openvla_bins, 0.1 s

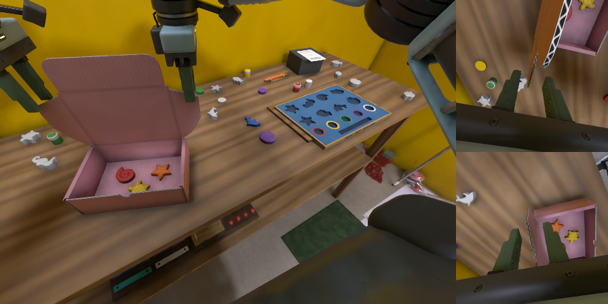R -79 -128 386, 0 67 75, 11 74 -66, 32. L -371 -102 362, 0 67 75, 11 74 -66, 32. Base. Head -24 48. Camera 405, 0 -67 -74

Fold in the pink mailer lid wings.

128 130 130 128 128 128 0 128 130 130 128 128 128 1 128 128 128 128 128
